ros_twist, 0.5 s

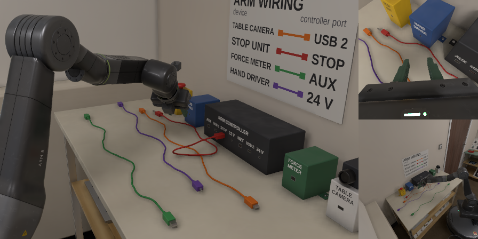R 759 -54 81, 71 9 -70, 11 -99 -1, 40. Base. Camera -271 -520 473, 86 38 -35, 41 -91 0

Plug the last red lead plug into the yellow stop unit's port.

twist: {linear: {x: 0.110, y: 0.149, z: -0.011}, angular: {x: 0.00, y: -0.02, z: 0.71}}
gripper: {position: 0.040}
cmd_vel: {linear: {x: 0.000, y: 0.000}, angular: {z: 0.000}}
